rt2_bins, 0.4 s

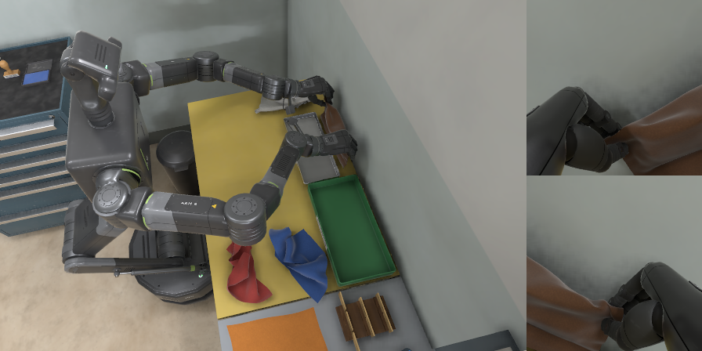R 724 -105 110, 54 1 -84, 84 0 54, 0, tips 15 35 124, 20 51 126, 4 47 125, -12 47 122, -28 49 109. L 729 105 111, 54 -2 -84, -84 1 -54, 0, tips 16 -36 125, 21 -51 126, 3 -50 125, -13 -47 122, -28 -49 109. Base. Camera 358 -688 1037, 7 51 -86, 97 -23 -6

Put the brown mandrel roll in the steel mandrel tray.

0 123 128 118 127 141 126 255 128 128 128 128 128 128 128 128 128 128 128 128 128 128 128 123 129 118 128 140 128 255 128 128 128 128 128 128 128 128 128 128 128 128 128 128 128 128 128 128
